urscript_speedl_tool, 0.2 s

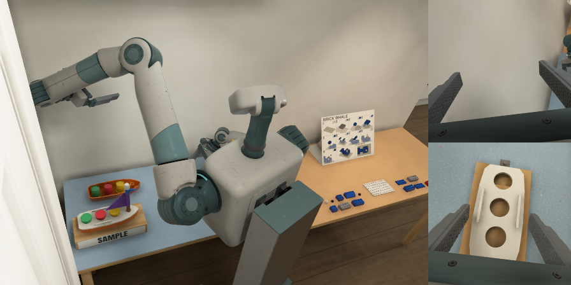R 23 1244 1275, -52 83 -21, -37 0 93, 98. L -336 676 1123, 49 28 83, 72 41 -56, 128. Camera 1317, 7 63 77, 99 -11 0

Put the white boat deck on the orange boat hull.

speedl(in_tool([0.000, 0.000, 0.000, 0.00, 0.00, 0.00]), a=5) # right
rq_move(59) # right
speedl(in_tool([0.000, 0.000, 0.000, 0.00, 0.00, 0.00]), a=5) # left
rq_move(0) # left
